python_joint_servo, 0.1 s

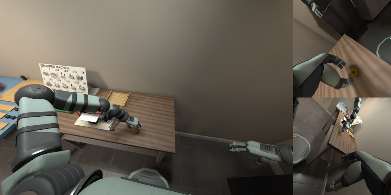R joints 117 105 81 117 84 -30 -136, 299 -393 189, 0 0 -100, 42 91 0, 79, tips 13 -7 104, 20 85 106, 5 85 105, -9 34 55. L joints 110 48 37 116 16 -11 -112, 391 146 56, 0 0 -100, -10 100 0, 41, tips 13 -12 105, 20 -66 106, 5 -66 105, -8 -34 56. Torso joints 814. Base. Camera 130 13 685, 65 12 -75, 18 -98 0
right.servo_j([2.038, 1.838, 1.422, 2.033, 1.469, -0.530, -2.381])
right.gripper.move(0.079)
right.move_thumb(0.013, -0.007, 0.104)
right.move_index(0.020, 0.085, 0.106)
right.move_middle(0.005, 0.085, 0.105)
right.move_ring(-0.009, 0.034, 0.055)
left.servo_j([1.918, 0.841, 0.641, 2.033, 0.276, -0.190, -1.948])
left.gripper.move(0.041)
left.move_thumb(0.013, -0.012, 0.105)
left.move_index(0.020, -0.066, 0.106)
left.move_middle(0.005, -0.066, 0.105)
left.move_ring(-0.008, -0.034, 0.056)
torso.move(0.814)
base.move(0.000, 0.000, 0.000)

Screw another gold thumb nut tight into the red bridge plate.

right.servo_j([2.037, 1.839, 1.421, 2.033, 1.468, -0.530, -2.381])
right.move_index(0.020, 0.084, 0.105)
left.servo_j([1.913, 0.844, 0.651, 2.031, 0.284, -0.189, -1.949])
left.move_thumb(0.013, -0.013, 0.105)
left.move_index(0.020, -0.066, 0.105)
